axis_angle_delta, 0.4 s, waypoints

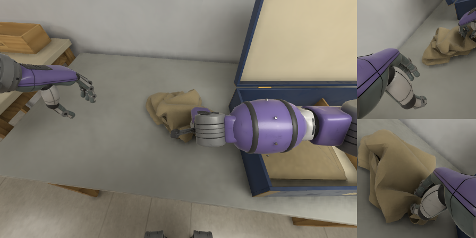R 458 -62 32, 5 0 -100, 100 -5 5, 5, tips 16 41 122, 21 61 124, 4 60 124, -13 59 121. L 418 256 213, 0 0 -100, -87 49 0, 45, tips 15 -17 124, 21 -77 125, 4 -77 125, -12 -77 122. Base. Head 0 55. Camera 169 0 508, 57 0 -82, 0 -100 0

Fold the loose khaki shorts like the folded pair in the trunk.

right position: 0.1 0.4 2.6; rotation: -0.09 1.00 0.01 0.1; gripper: 0.0; thumb: 0.0 0.5 -0.1; index: 0.0 -0.3 -0.1; middle: 0.0 -0.2 -0.1; ring: 0.0 -0.1 0.0
left position: 0.0 0.0 0.0; thumb: 0.0 -0.1 0.0; index: 0.0 0.0 0.0; middle: 0.0 0.1 0.0; ring: 0.0 0.1 0.0
base: 0.0 0.0 0.0
